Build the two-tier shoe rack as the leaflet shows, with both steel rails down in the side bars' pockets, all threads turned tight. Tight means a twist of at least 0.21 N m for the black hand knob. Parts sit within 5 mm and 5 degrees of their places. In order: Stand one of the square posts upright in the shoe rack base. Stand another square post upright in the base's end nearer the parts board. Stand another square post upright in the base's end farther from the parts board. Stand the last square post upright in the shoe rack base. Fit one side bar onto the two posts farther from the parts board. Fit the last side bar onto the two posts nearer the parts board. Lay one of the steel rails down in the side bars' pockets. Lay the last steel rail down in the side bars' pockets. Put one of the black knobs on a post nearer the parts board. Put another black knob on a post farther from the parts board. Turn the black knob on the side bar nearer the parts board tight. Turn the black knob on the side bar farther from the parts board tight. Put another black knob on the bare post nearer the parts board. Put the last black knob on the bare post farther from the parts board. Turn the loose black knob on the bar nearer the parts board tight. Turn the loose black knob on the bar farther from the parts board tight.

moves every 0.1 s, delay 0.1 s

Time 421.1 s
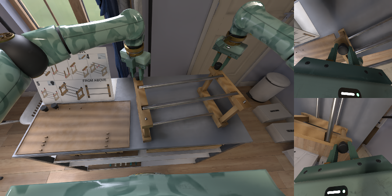C553 R588596366501600500450501586030e606543296 L490595347500600499573499432031e430540305

R500499499501560501500 L500499500501560500500
R500499500501561500500 L500499500502561500500
R500499500501561500500 L499500500502561500500
R499499500501560500500 L499500500502560500500
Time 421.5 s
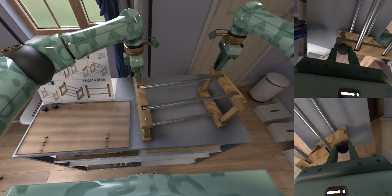C553 R588596366500600499534500594030e606540296 L490595347501600499494499400031e431546304

R500499500501560500500e501490499 L500500500502560500500
R500499500501562500500 L500500500502561500500
R501499499501561500500 L500500499502561500500
R500499499500561500500 L500500499502561499500
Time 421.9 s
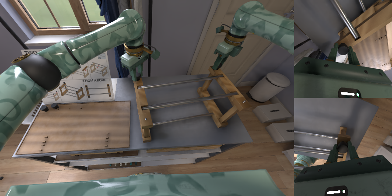C553 R587596366500600500594500534030e607537296 L490596348500600499420499440031e432551304

R500499499500562501500 L500500499501562500500
R500499500501562501500 L500500499500562500500
R500499500501562500500e500490500 L500500499500562500500e508515497
R500500499500562500500 L499500499501562500500
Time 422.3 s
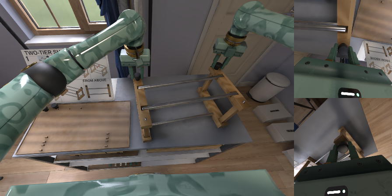C553 R587596366500600500587500451031e607534296 L490596347500600500402500522032e434556303

R500499499500563501500 L499500499501563500500
R500499499500559501500 L499501500501559500500
R500499499500537500500 L500501500500537500500
R500499499500515500500 L499500499500515501500
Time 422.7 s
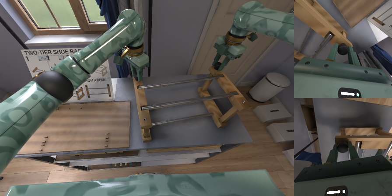C553 R587596366500600500523500403031e606531296 L490595347501600500450500587031e437561301

R501499499500504500500 L499500499
hold
R501499499500501499515 L499500500500501500515
hold
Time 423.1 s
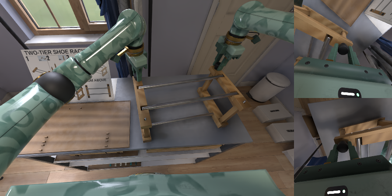C553 R587596366500600500518500402030e606531296 L490595347500600500455500589031e437560301

hold
hold
R500498500 L501497499
R499487500 L500483499
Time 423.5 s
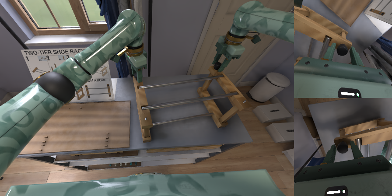C553 R588596366501600500517500401045e606531296 L490596348500600500456500590046e437560301

R499475499500498500500 L499469498501497499500e490474507
R496470495502490500500 L491468495505483497500e474475504
R492473491504480500500 L482475491509467495500e460484499
R488483487507469499500 L477484488509456493500e455492494
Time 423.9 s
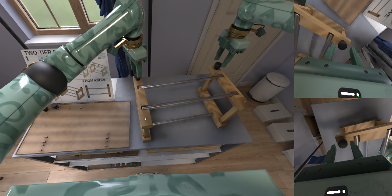C553 R586586365500600502526502404045e608527294 L487585346502600505442497581046e427552303

R486493485508462498500 L477492487507452491500e457495491
R487498485508459497500 L478497487506449490500e460496489
R486499485508458496500 L478500487505448489500e464497488
R485499485508458495500 L479505488504449488500
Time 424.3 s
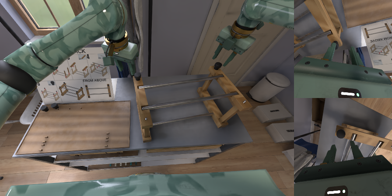C553 R581583359500599513572510432045e616528287 L478582342506598520403501525046e411550299

R485499485509459494500 L480510490502449487500
R486499485509460492500e512502486 L483518491500450487500
R486499484509460491500e509502489 L485526492500450487500
R486498484509460489500 L485538493500449486500
